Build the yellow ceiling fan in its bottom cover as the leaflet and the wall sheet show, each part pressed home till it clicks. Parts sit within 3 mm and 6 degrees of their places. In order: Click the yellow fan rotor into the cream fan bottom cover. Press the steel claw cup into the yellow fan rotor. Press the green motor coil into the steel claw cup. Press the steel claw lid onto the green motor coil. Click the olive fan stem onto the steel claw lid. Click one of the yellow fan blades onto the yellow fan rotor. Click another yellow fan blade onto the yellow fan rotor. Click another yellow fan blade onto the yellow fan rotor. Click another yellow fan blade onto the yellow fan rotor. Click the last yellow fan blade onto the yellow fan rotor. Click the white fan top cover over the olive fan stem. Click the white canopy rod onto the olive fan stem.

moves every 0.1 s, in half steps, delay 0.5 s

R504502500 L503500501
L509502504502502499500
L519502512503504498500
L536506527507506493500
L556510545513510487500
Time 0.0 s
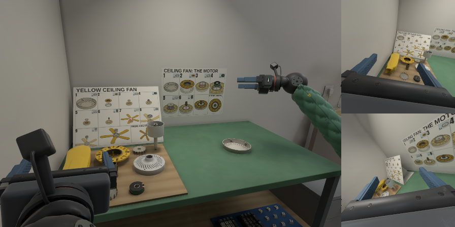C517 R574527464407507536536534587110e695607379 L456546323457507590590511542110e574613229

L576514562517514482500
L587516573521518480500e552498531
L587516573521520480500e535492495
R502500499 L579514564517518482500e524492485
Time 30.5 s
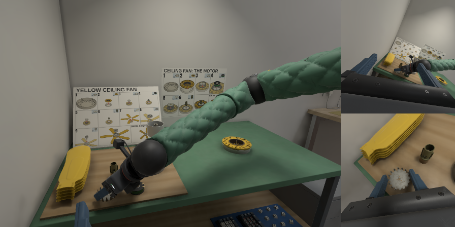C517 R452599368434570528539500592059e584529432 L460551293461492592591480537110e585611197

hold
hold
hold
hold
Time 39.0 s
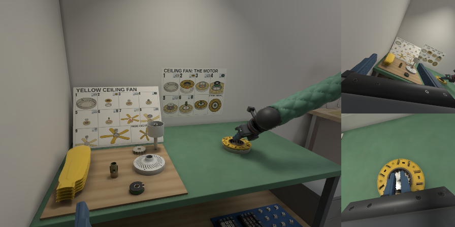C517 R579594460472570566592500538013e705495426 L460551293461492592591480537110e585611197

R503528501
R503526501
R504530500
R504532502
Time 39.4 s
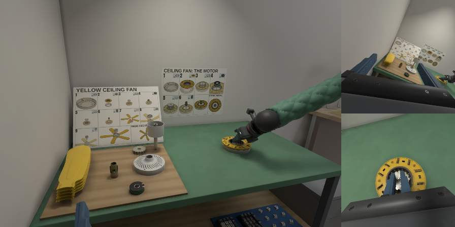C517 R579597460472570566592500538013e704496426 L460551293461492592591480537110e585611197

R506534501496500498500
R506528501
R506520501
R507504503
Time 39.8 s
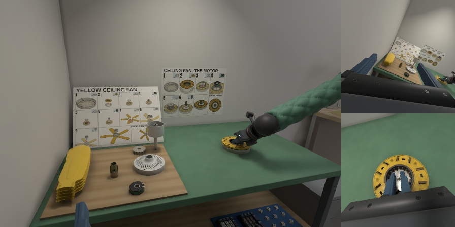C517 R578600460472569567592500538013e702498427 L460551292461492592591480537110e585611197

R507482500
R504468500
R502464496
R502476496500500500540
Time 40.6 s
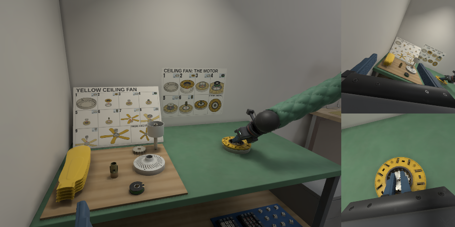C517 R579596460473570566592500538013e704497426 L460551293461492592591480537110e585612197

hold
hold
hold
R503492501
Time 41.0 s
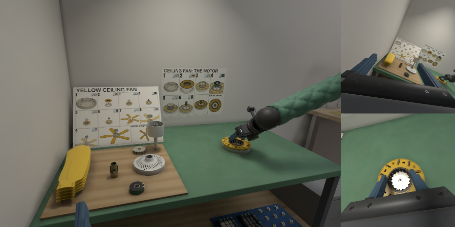C517 R579593460472570566592500538068e705495425 L460551293461492592591480537110e585611197

R502482499
R494476494
R483476484
R462474469501496502500
R445472452503492501494
R426476437502488499500e439518535
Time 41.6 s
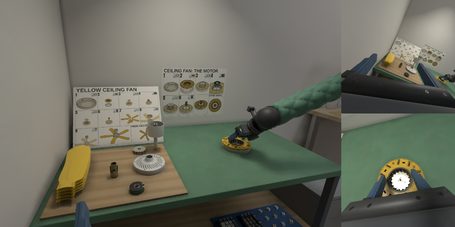C517 R579593460472570566592500538068e705495425 L460551293461492592591480537110e585611197

R418482431500484500500e430520539
R413488427501482502500e421524539
R416494425501482502500
R413496424501480502500
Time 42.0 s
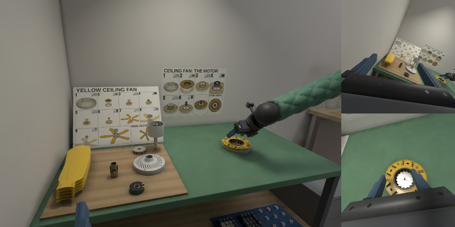C517 R575587456472570566592501539068e704495426 L460551293461492592591480537110e585611197

R413500424501480502500
R413500424501480502500
R413500424501480502500e394532530
R413500424501480502500e390528528
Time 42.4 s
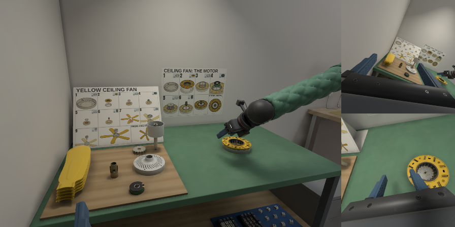C517 R558583442465569563587500549062e693499432 L460551293461492592591480537110e585611197

R410500422501478502500e385530524
R413500424501480502500e387532518
R412500423501480502500e382532514
R413500424501480502500e381528510
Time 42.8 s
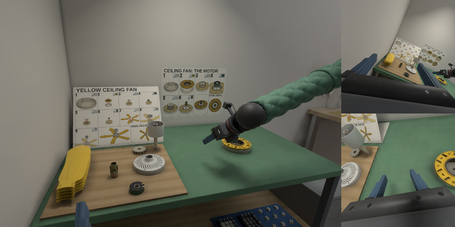C517 R539582426456568558579500561062e676506439 L460551293461492592591480537110e585611197

R415502423502480503500e383528504
R414504421502480503500e380530499
R415506423501480502500e381530494
R413508424501480502500e380528489
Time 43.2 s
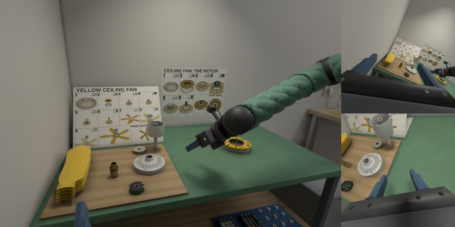C517 R520582410447567552570500572062e655511443 L460551293461492592591480537110e585611197

R417512427499482503500e382524484
R429518434499486503500
R439520443501488502500
R460520461500492500500
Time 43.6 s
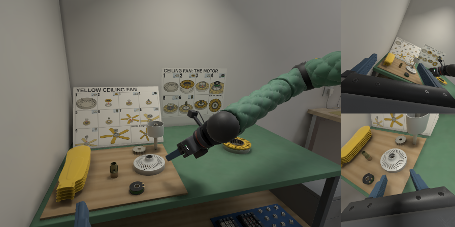C517 R504582396440566545560500580062e634517444 L460551293461492592591480537110e585611197

R477514479
R492508491
hold
hold
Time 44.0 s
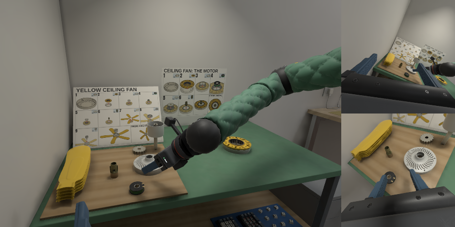C517 R483585379434565537548500587062e613522441 L460551293461492592591480537110e585611197

hold
hold
R495512503
R490524506
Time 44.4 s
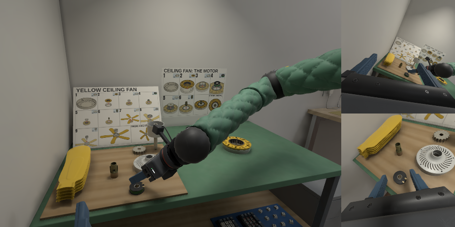C517 R477588373433565534545500589062e605525439 L460551293461492592591480537110e585611197

R486540508
R488546507
R494542506
R499532503
R502518499
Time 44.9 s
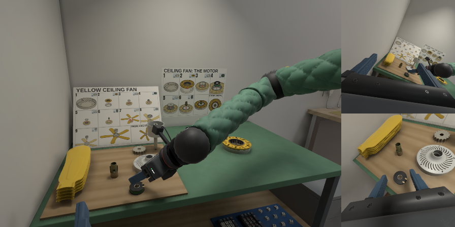C517 R476589373433565534545500589062e605525439 L460551293461492592591480537110e585611197

hold
R503500501
R503500501500500500467
hold
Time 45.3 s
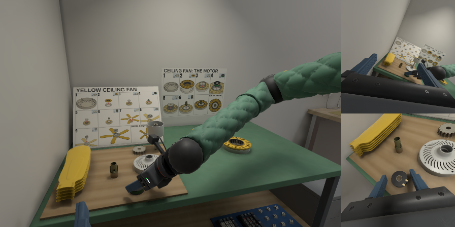C517 R474597375433565534545500589062e603530437 L460551293461492592591480537110e585611197

hold
hold
hold
R503500501
hold
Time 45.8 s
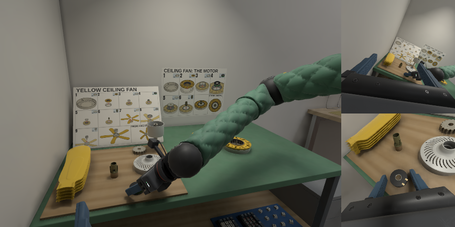C517 R473600374433565534545500589062e603531437 L460551293461492592591480537110e585611197

R503492501
R503484501
R503470501
R503462501
R503464501
R503476501
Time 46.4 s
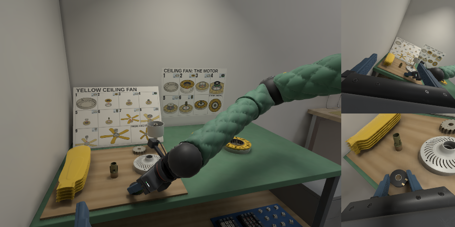C517 R473600374433565534545500589045e603531437 L460551293461492592591480537110e585611197

R503488501
hold
hold
hold
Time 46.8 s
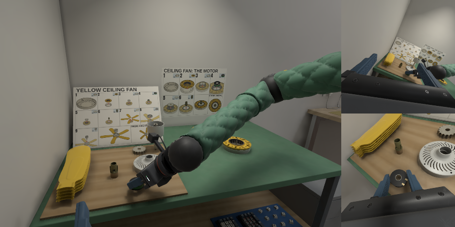C517 R474594374433565534545500589045e603528438 L460551293461492592591480537110e585611197

hold
hold
R504498500
hold
R503500501
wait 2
R509494506
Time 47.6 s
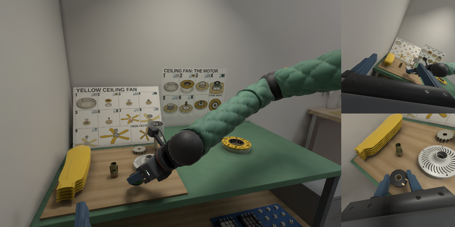C517 R474591375433565534545500589045e604526438 L460551293461492592591480537110e585611197

R519486512
R535476526
R550472540
R570474556e569464521
R581478563e585460520
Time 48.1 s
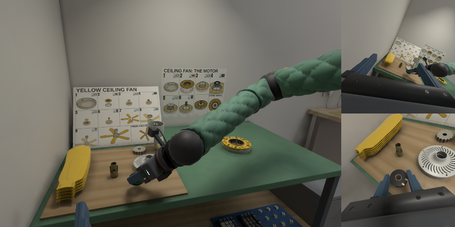C517 R474591375433565534545500589045e604526438 L460551293461492592591480537110e585611197

R587484569e597464516
R587490569e601466511
R585494570e602468505
R586496567e600468499
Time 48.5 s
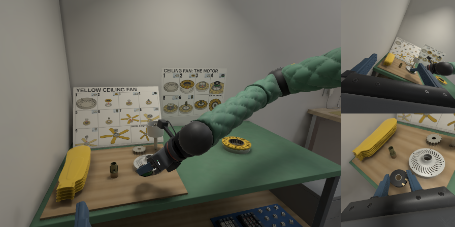C517 R482586381433565534545500589045e612523441 L460551293461492592591480537110e585611197

R588500570e602468494
R588500570e603470488
R588500570e600470483
R591500571e601468478
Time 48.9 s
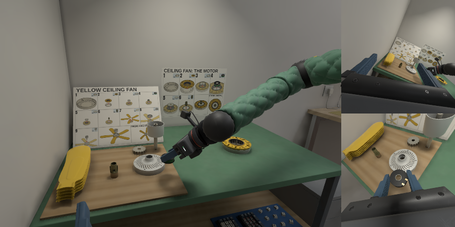C517 R499583395432565534545500589045e635514445 L460551293461492592591480537110e585611197

R587500569501498502500e592466474
R588502570
R588502570
R588500570
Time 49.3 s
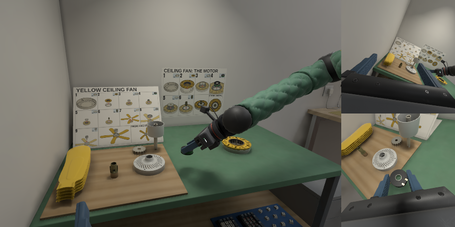C517 R517582410433565534545500589045e660507443 L460551293461492592591480537110e585611197

R590502569
R590502569
R589506572
R587508569
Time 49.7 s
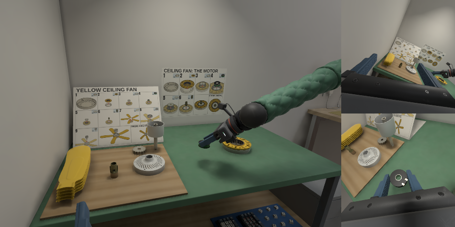C517 R535582424432565534545500590045e683500437 L460551293461492592591480537110e585611197

R586510567
R586514567
R576518559
R563522548
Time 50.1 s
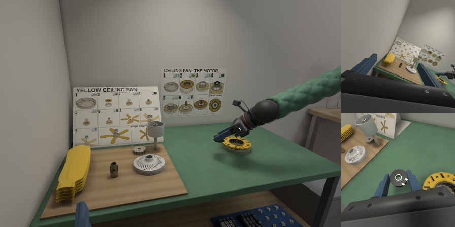C517 R553582439432565534545500590045e703494427 L460551293461492592591480537110e585611197

R543520535
R527518521
R512510509
R507504503
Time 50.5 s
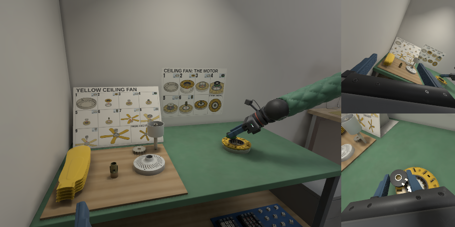C517 R570585453432565534544500590045e716489418 L460551293461492592591480537110e585611197

hold
hold
hold
hold
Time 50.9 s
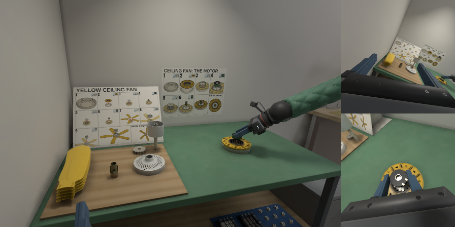C517 R578588459432565534545500590045e720487415 L460551293461492592591480537110e585611197

R500502500
hold
hold
R503502501
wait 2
R503510501
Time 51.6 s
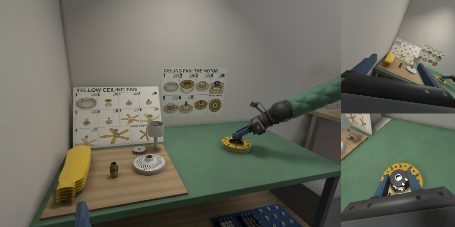C517 R578588459432565534545500590045e720487415 L460551293461492592591480537110e585611197

R503520501
R502522499
R502520499
R504520500
R504520500499500498510
R503514501499500498507
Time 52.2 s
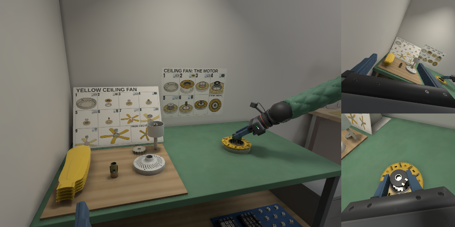C517 R578590459432565534545500590045e720487415 L460551293461492592591480537110e585611197

hold
hold
hold
R503496501
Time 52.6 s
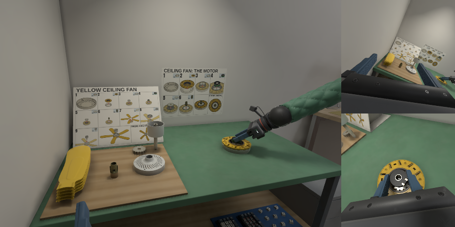C517 R578593459432565534544500590045e718489417 L460551293461492592591480537110e585611197

R503492501
R503494501
hold
hold
R502502499501500502468
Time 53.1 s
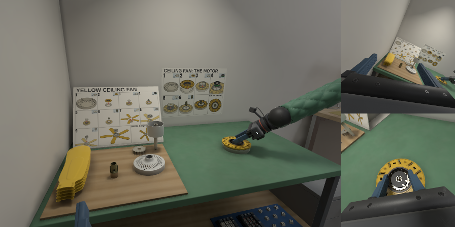C517 R578595459432566534544500590052e717489417 L460551293461492592591480537110e585611197

hold
hold
hold
hold
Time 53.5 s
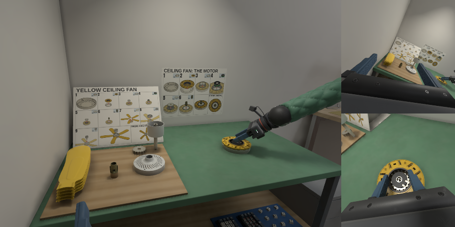C517 R578593459432566534544500590052e718489417 L460551293461492592591480537110e585611197

hold
hold
R503508501
R503516501
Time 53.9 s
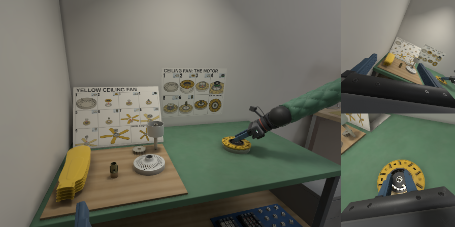C517 R578593459432565534544500590021e718489417 L460551293461492592591480537110e585611197

R502522499
R502524499498500501500
R504526500
R504532500
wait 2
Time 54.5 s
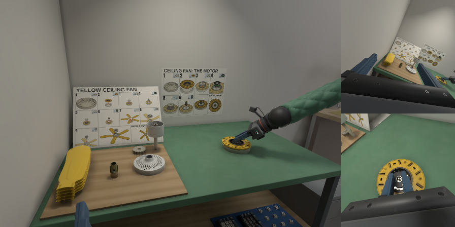C517 R578595459432565534544500590020e717489417 L460551293461492592591480537110e585611197

R506520501
R504508500
R502496499
R500484500498500497532
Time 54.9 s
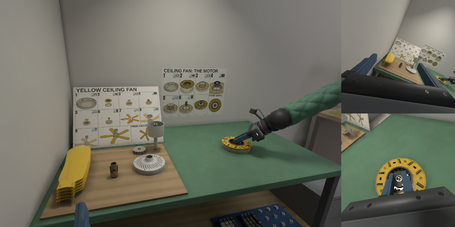C517 R578596459431564534544500590020e716489418 L460551292461492592591480537110e585611197

R500484500
R503492498
hold
hold
